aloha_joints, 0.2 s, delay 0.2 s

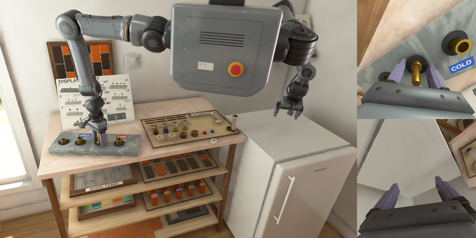R joints 107 -7 146 127 44 -41 162, 389 -359 188, 47 0 -88, 0 100 0, 94. L joints 24 98 -104 105 -10 -8 61, 74 567 49, 0 0 -100, 48 88 0, 55. Torso joints 612. Base. Camera -861 -42 766, 86 18 -48, 23 -97 4
[0.414, 1.707, -1.819, 1.839, -0.170, -0.135, 1.064, 0.58, 1.869, -0.124, 2.549, 2.224, 0.772, -0.708, 2.826, 1.00, 0.612, 0.000, 0.000, 0.000]

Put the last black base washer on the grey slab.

[0.411, 1.694, -1.819, 1.826, -0.168, -0.135, 1.067, 0.48, 1.869, -0.124, 2.549, 2.224, 0.772, -0.708, 2.826, 1.00, 0.612, 0.000, 0.000, 0.000]
